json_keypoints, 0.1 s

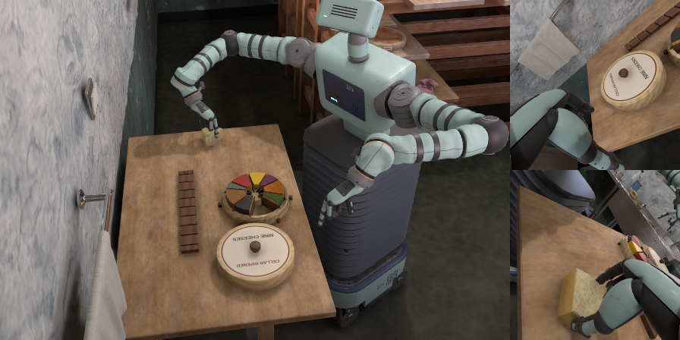R 457 -325 65, 0 0 -100, -15 99 0, 36, tips 13 8 105, 13 76 107, 5 37 57. L 521 368 196, 0 0 -100, -98 18 0, 55, tips 13 6 104, 13 -85 105, 6 -37 62. Base. Camera 1239 998 1098, -47 -63 -62, -79 61 -2
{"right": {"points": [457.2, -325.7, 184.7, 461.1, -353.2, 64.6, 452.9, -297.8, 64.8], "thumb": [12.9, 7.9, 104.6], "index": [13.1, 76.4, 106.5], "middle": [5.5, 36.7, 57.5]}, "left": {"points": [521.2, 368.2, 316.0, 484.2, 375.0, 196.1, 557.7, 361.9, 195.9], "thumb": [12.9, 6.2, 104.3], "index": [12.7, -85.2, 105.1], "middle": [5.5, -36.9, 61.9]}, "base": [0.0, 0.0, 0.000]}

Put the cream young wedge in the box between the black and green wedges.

{"right": {"points": [457.8, -322.5, 189.2, 460.4, -342.6, 69.1, 454.6, -302.0, 69.2], "thumb": [13.6, 17.1, 104.1], "index": [13.5, 67.8, 107.0], "middle": [5.5, 36.7, 55.8]}, "left": {"points": [521.1, 368.3, 316.1, 484.0, 375.0, 196.2, 557.7, 361.9, 196.0], "thumb": [13.0, 7.0, 104.5], "index": [12.7, -85.1, 105.2], "middle": [5.6, -36.7, 61.4]}}
